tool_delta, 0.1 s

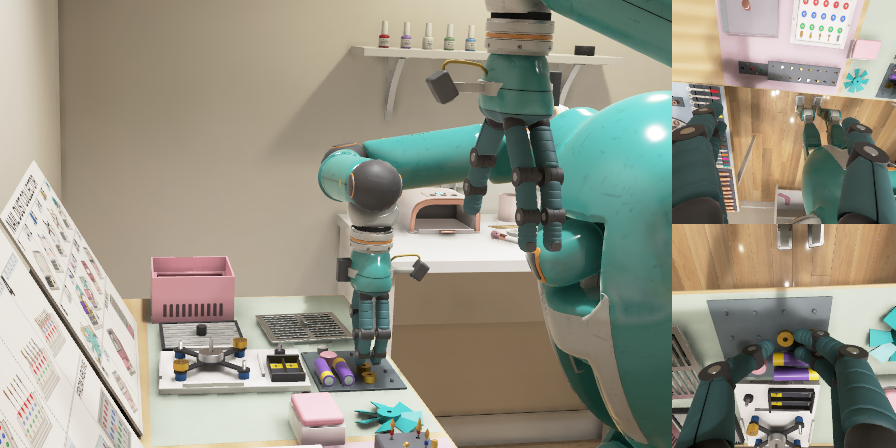R 59 443 1241, -1 100 1, 22 2 -97, 22, tips 0 -20 145, 12 19 146, -12 19 147. L 161 163 834, 0 100 0, -25 0 97, 126, tips 0 75 145, 12 -74 147, -12 -74 147. Base. Camera 481, 1 21 98, 100 -4 0

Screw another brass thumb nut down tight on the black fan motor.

R500500503500500500499t500500500i500500500m500500500 B500500500
